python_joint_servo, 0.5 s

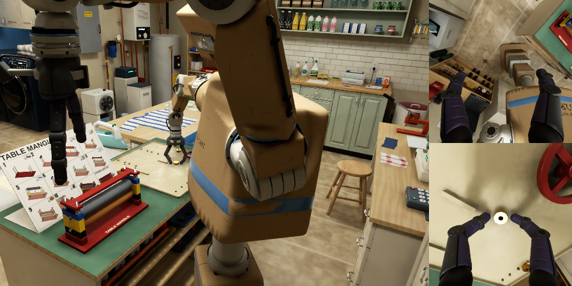R joints 66 83 -148 51 -12 36 -82, 92 -748 22, -1 1 -100, -99 16 1, 37, tips 0 -27 146, 0 26 147. L joints 165 10 -142 90 -70 72 -123, 340 230 521, 0 0 -100, 0 -100 0, 126, tips 0 75 146, 0 -74 147. Torso joints 685. Base. Camera 219 705 725, -20 -90 -38, -98 20 4
right.servo_j([1.160, 1.450, -2.576, 0.884, -0.201, 0.632, -1.426])
right.gripper.move(0.037)
right.move_thumb(0.000, -0.027, 0.146)
right.move_index(0.000, 0.026, 0.147)
left.servo_j([2.877, 0.175, -2.472, 1.575, -1.219, 1.253, -2.144])
left.gripper.move(0.126)
left.move_thumb(0.000, 0.075, 0.146)
left.move_index(0.000, -0.074, 0.147)
torso.move(0.685)
base.move(0.000, 0.000, 0.000)

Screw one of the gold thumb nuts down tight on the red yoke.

right.servo_j([1.171, 1.464, -2.572, 0.901, -0.201, 0.613, -1.436])
right.gripper.move(0.012)
right.move_thumb(0.000, -0.013, 0.146)
right.move_index(0.000, 0.014, 0.147)
left.servo_j([2.876, 0.174, -2.473, 1.574, -1.219, 1.254, -2.144])
